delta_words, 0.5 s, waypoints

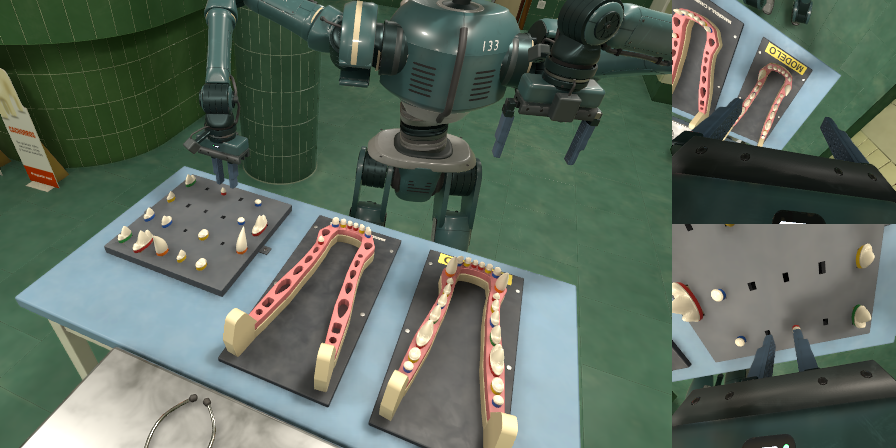R -225 625 885, 0 100 0, -93 0 38, 27. L 352 357 632, 0 100 0, 100 0 -8, 110. Base. Camera 677, 4 64 76, 100 -6 0

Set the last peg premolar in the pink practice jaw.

R left 16 down 14 away 13 tipaway 0 L right 0 B500500500
